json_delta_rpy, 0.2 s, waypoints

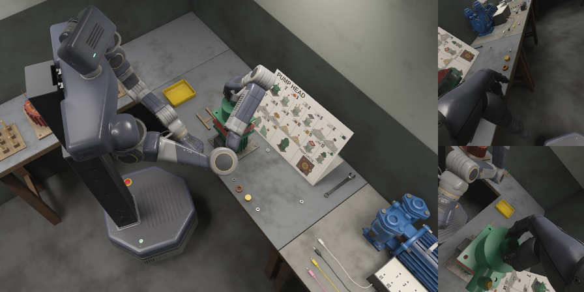R 490 -58 316, 0 0 -100, -43 90 0, 25, tips 16 26 124, 24 66 125, 7 66 125, -10 43 56, -22 42 51. L 278 -143 88, -11 -23 -97, -74 67 -7, 72, tips 15 13 123, 15 -105 124, 6 -43 75, -10 -40 66, -21 -39 60. Base. Camera 186 -902 1466, 14 50 -86, 95 -31 -3

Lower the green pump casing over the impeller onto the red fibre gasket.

{"right": {"position": {"x": -0.8, "y": 0.3, "z": -13.6}, "rotation": {"roll": -0.1, "pitch": 0.0, "yaw": 0.0}, "grip": 0.11, "thumb": {"thumb_x": 2.6, "thumb_y": 33.5, "thumb_z": -14.0}, "index": {"index_x": -2.8, "index_y": -15.9, "index_z": -5.7}, "middle": {"middle_x": -1.0, "middle_y": -17.1, "middle_z": -7.9}, "ring": {"ring_x": -0.2, "ring_y": 0.3, "ring_z": -0.2}, "little": {"little_x": 0.4, "little_y": 0.0, "little_z": 0.0}}, "left": {"position": {"x": -0.4, "y": 0.1, "z": 0.2}, "rotation": {"roll": 0.0, "pitch": -0.1, "yaw": 0.0}, "thumb": {"thumb_x": -0.2, "thumb_y": 0.1, "thumb_z": 0.2}, "index": {"index_x": 0.6, "index_y": -0.2, "index_z": 0.2}, "middle": {"middle_x": 0.0, "middle_y": 0.0, "middle_z": -0.1}, "ring": {"ring_x": -0.2, "ring_y": 0.3, "ring_z": 0.3}, "little": {"little_x": 0.5, "little_y": 0.2, "little_z": 0.4}}}
